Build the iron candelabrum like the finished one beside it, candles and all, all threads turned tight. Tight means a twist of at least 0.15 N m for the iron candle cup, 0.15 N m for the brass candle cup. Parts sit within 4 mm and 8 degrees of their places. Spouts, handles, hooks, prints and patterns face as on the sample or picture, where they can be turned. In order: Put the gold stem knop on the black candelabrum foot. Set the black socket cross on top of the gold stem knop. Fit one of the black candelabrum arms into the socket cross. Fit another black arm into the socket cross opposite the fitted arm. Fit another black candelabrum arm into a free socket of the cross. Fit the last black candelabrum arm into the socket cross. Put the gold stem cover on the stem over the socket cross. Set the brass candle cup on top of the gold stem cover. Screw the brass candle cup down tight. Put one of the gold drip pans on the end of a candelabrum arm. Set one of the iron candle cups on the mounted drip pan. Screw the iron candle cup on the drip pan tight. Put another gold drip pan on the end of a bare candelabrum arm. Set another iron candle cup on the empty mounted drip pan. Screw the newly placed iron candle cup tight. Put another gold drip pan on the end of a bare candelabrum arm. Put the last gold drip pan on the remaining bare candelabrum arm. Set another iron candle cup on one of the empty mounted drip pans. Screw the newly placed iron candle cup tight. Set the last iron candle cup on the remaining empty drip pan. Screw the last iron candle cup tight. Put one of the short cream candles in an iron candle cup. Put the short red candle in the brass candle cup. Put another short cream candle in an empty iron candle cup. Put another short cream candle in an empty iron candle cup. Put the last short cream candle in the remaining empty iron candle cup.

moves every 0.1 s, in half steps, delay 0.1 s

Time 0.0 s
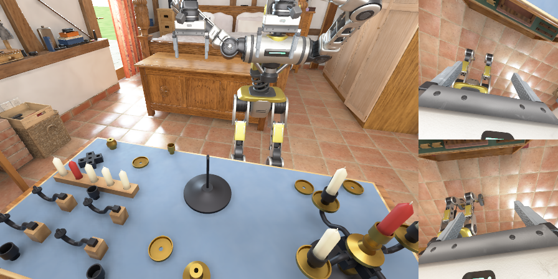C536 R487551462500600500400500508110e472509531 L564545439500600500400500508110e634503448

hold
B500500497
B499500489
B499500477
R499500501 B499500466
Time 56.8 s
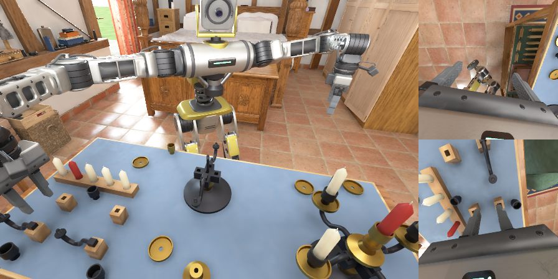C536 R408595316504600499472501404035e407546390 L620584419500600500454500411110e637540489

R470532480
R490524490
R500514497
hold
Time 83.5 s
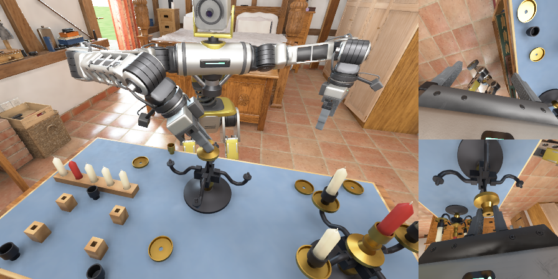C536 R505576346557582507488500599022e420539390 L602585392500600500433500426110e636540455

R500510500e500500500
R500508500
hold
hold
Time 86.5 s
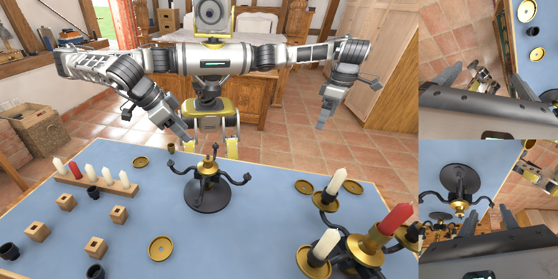C536 R487581367555582515473500596050e402542402 L602585392500600500433500426110e636540455

R443542572500484500500
R445548570500484500500
R448556564501486501500
R454562558501488501500
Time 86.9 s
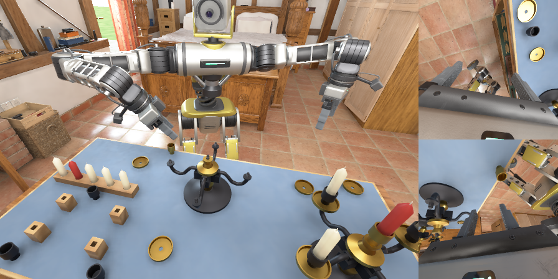C536 R475591383553582521463501593050e391548415 L602584392500600500433500426110e636540455

R467562543500492500500
R480556527500496500500e489510526
R489542512501498501500e496504507
R497526503e500502497
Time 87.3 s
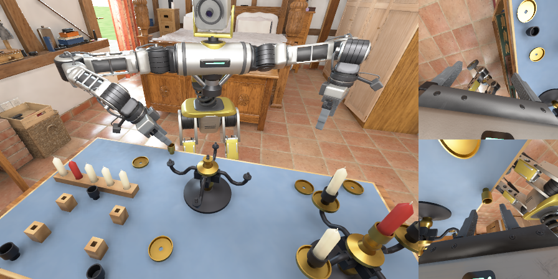C536 R468604391552582524458500591050e385552425 L602584392500600500433500426110e636540455

R500514500e500502497
hold
hold
hold
hold
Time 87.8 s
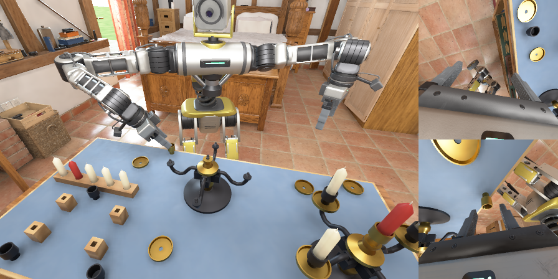C536 R468606391552582524458500591050e385552425 L602585392500600500433500426110e636540455

R504512501
R511524502
R516532504
R517536505
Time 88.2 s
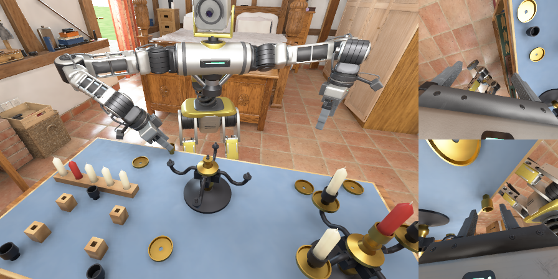C536 R469610391552582524458500591050e386553424 L602585392500600500433500426110e636540455

R511528505
R506516503
R504506501
hold
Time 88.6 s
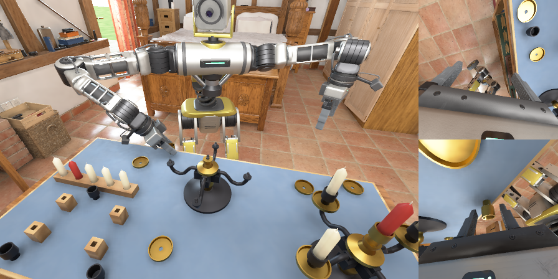C536 R472615392552582524458500591050e387554422 L602584392500600500433500426110e636540455

R500500500
R499500499499498499460
R499500499499498499460
R500500500500500500460
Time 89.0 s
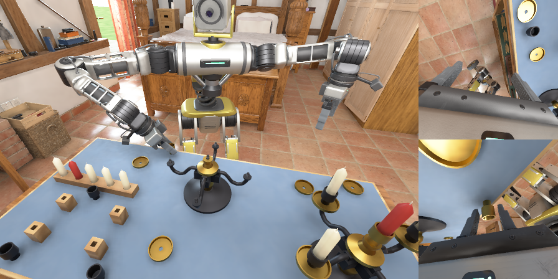C536 R472615392552582524457500590028e387554421 L602585392500600500433500426110e636540455

hold
hold
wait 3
R501484496
R505464489
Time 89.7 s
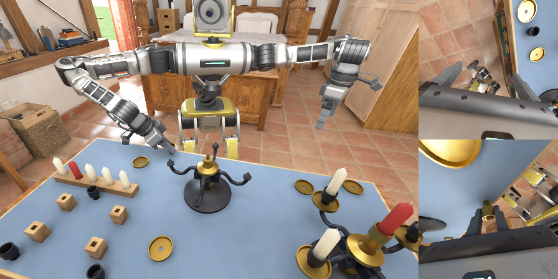C536 R472615392552582524457500590026e387554421 L602585392500600500433500426110e636540455

R516450468
R525442450
R534440438e532476445 Le500500500
R536440432e538476442
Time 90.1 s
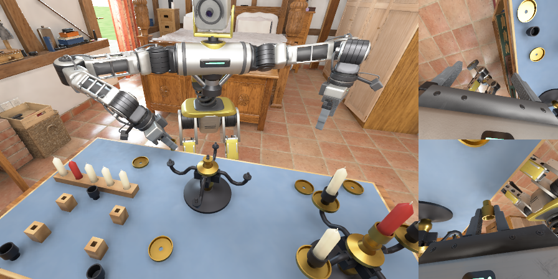C536 R475605386552582524457500590026e390552416 L602584392500600500433500426110e636540455

R536442430e542478444
R536442430e546478445
R536442430e552472447
R536442430
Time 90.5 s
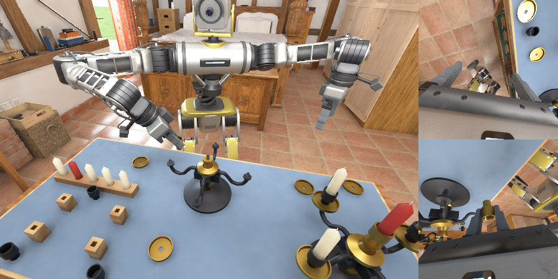C536 R483592371552582525457500590026e400547404 L602584392500600500433500426110e636539455

R536440430
R536442432
R531452441
R524460451
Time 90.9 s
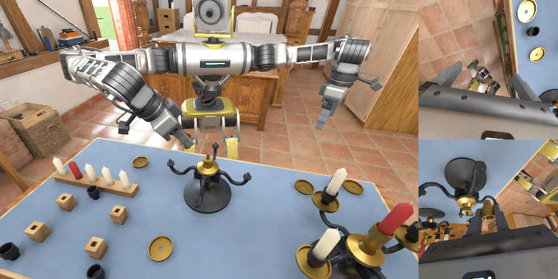C536 R492579355552582525457500590026e414541393 L602584392500600500433500426110e636540455

R516472466
R509484481
R504494493
R501498499
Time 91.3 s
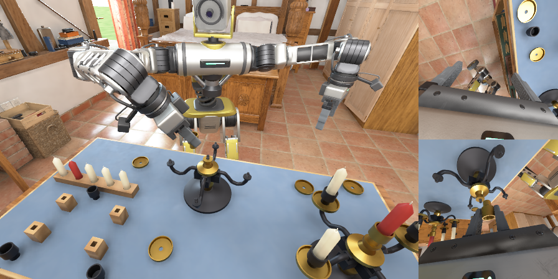C536 R496572348552582525457500590026e422539389 L602585392500600500433500426110e636540455

hold
hold
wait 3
R513504498
R525510496
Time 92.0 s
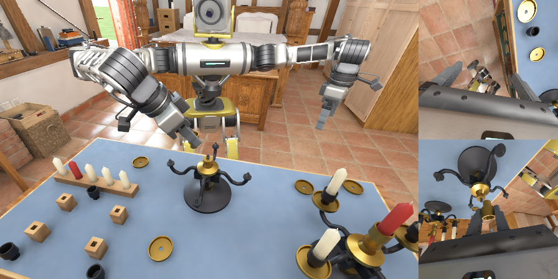C536 R496572347552582524457500590026e422538389 L602585392500600500433500426110e636540455

R535512495
R535512495500502500500
R527510498
R516508498
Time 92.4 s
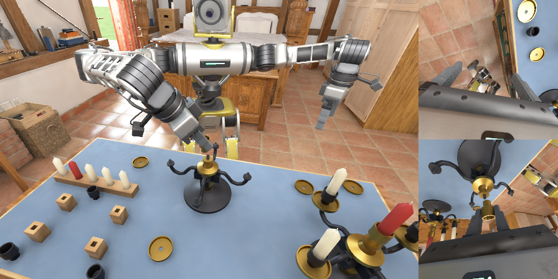C536 R504575347552582524458500591026e427539387 L602585392500600500433500426110e636540455

R507508498
R503512500
R500516500
R500518500e497504500
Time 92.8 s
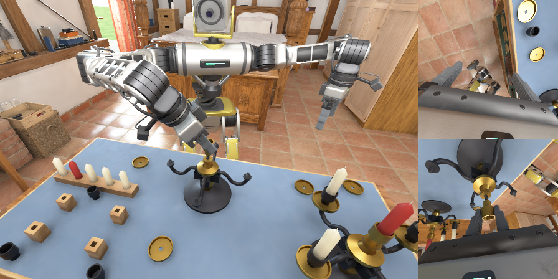C536 R505577347552582524458500591026e428541386 L602585392500600500433500426110e636540455

R500516500
R500514500
R500510500
hold
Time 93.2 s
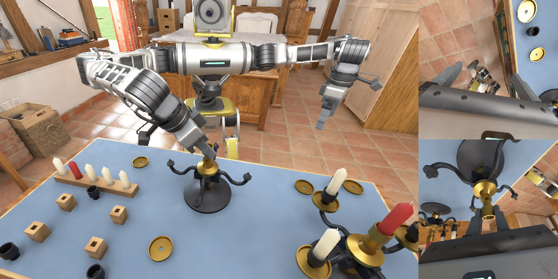C536 R505580347552582524458500591027e428542386 L602584392500600500433500426110e636540455

hold
R500500500
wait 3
R501500499500500500516
hold
R500500500
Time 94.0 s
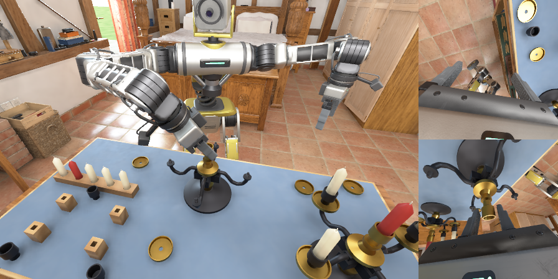C536 R505580346552582524458500591043e428542386 L602585392500600500433500426110e636540455

hold
R499502501497496506500
R497502500492484520500
R499502499484470532500
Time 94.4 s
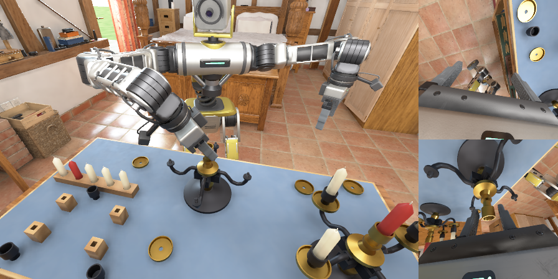C536 R505580347548584524455500589042e428541386 L602584392500600500433500426110e636540455

R499502499478458532500
R496502499475450532500
R496498499473448529500
R499498499470446526500e531466502
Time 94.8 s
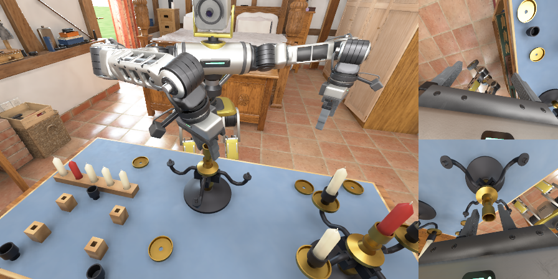C536 R504581346519596519428501569042e440536384 L602585392500600500433500426110e636540455

R497500497470446524500
R497500497472438518500
R499500499483420506500
R500500500494404500500
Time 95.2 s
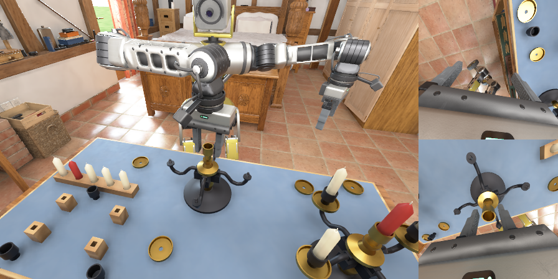C536 R504581346500600501404500529042e444530385 L602585392500600500433500426110e636540455

R500500500500396500500e499506499
R500500500503402500500
R501500501501418499500
R500500500500442500500
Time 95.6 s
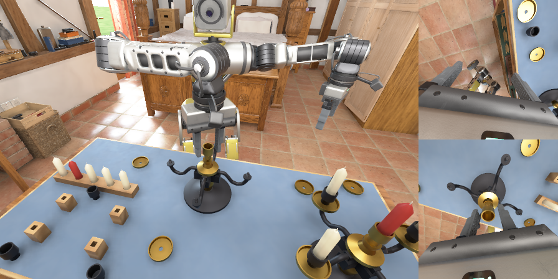C536 R504580346500600501410500456042e443532384 L602584392500600500433500426110e636540455

R500500500500472500500
hold
hold
R500500500500546500460e500490503
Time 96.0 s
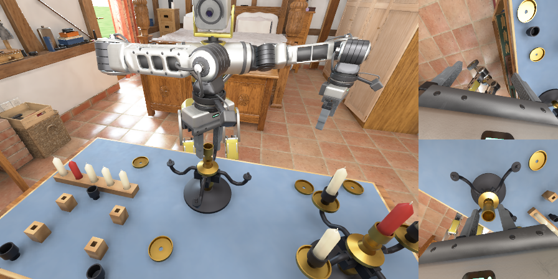C536 R504581346500600500420501440042e443533384 L602585392500600500433500426110e636540455

R500500500500592500460
R500500500500606500466
R500500500500608500500e503486503
R500500500499608501500
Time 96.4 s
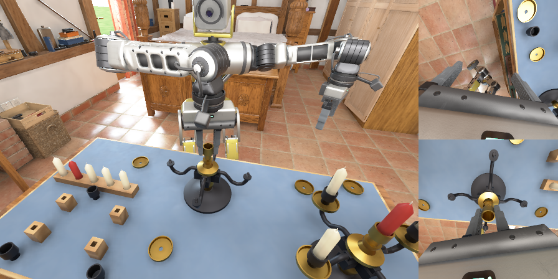C536 R504581346501600500400501500027e443531384 L602584392500600500433500426110e636540455

R500500500499606501500
R500500500500606500500
R500500500500608500500e504486504
R501500499500608500500
